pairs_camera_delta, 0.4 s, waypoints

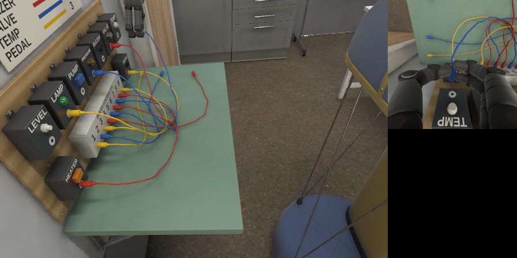R -208 -358 952, -3 73 68, -4 68 -73, 2, tips 0 -13 160, 15 9 160, -15 15 162. Base. Camera 1410, -9 -73 -67

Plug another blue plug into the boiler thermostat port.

position x=+63 y=+3 z=+44 rotation rx=+0.8 ry=+8.2 rz=+7.2 grip=-2 thumb thumb_x=+0 thumb_y=+8 thumb_z=-5 index index_x=+0 index_y=-5 index_z=-3 middle middle_x=+0 middle_y=-10 middle_z=-5 | base forward=+0 left=+0 turn_left=+0.0
